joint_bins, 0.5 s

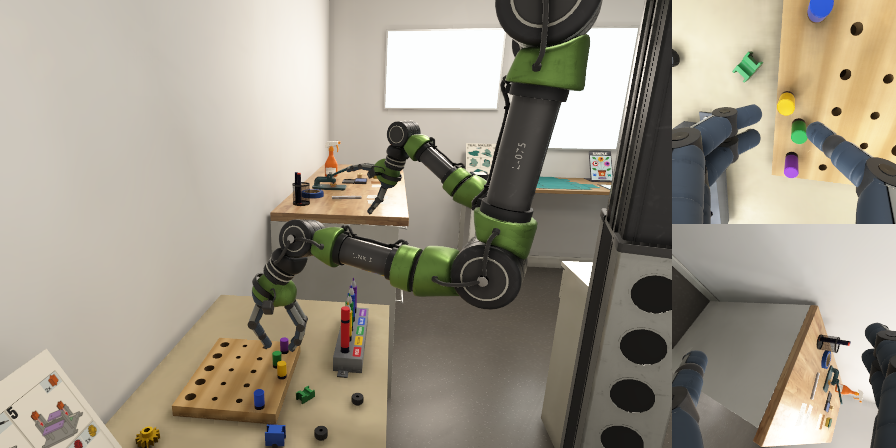R joints 18 3 121 0 -107 0, 569 -374 320, 80 -25 -54, 52 -16 84, 126, tips 0 -75 146, 12 74 147, -12 74 147. L joints -4 0 96 -14 -62 -155, 514 213 108, -7 -2 -100, 95 31 -7, 37, tips 0 28 146, 12 -27 146, -12 -27 147. Torso joints 755. Base. Camera 73 888 594, 40 -87 -28, -91 -42 0

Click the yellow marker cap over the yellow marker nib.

128 128 128 128 128 128 255 128 128 128 128 128 128 128 128 128 128 129 120 127 135 130 75 128 128 128 128 128 128 128 128 128 128 128 128 128
